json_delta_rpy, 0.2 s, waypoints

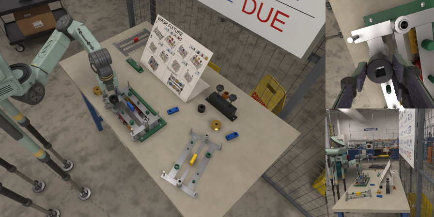R 525 -227 115, 1 0 -100, 96 -28 1, 39. Base. Camera 278 -898 958, 37 45 -81, 76 -64 0

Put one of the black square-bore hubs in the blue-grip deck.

{"arm": {"position": {"x": -0.2, "y": 3.7, "z": -3.0}, "rotation": {"roll": 0.4, "pitch": 0.1, "yaw": -0.2}, "grip": 0.25}}
